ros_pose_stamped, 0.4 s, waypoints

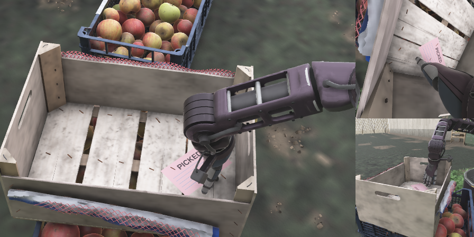R 503 -108 334, -68 -39 -62, 68 -1 -73, 21, tips 47 87 63, 22 118 85, 4 124 91, -15 122 82, -33 101 75. Camera 219 340 1122, 46 -45 -76, -67 -74 3
pose: {position: {x: 0.5034, y: -0.1077, z: 0.3340}, orientation: {x: -0.580, y: -0.689, z: 0.409, w: 0.148}}
gripper: {position: 0.0213}
thumb: {thumb_x: 0.0465, thumb_y: 0.0872, thumb_z: 0.0629}
index: {index_x: 0.0218, index_y: 0.1179, index_z: 0.0847}
middle: {middle_x: 0.0037, middle_y: 0.1244, middle_z: 0.0909}
ring: {ring_x: -0.0146, ring_y: 0.1216, ring_z: 0.0817}
little: {little_x: -0.0331, little_y: 0.1009, little_z: 0.0745}

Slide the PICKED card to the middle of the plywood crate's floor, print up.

pose: {position: {x: 0.5437, y: -0.0966, z: 0.3267}, orientation: {x: -0.626, y: -0.676, z: 0.361, w: 0.141}}
gripper: {position: 0.0236}
thumb: {thumb_x: 0.0465, thumb_y: 0.0873, thumb_z: 0.0628}
index: {index_x: 0.0225, index_y: 0.1199, index_z: 0.0818}
middle: {middle_x: 0.0035, middle_y: 0.1289, middle_z: 0.0853}
ring: {ring_x: -0.0143, ring_y: 0.1213, ring_z: 0.0819}
little: {little_x: -0.0336, little_y: 0.1027, little_z: 0.0720}
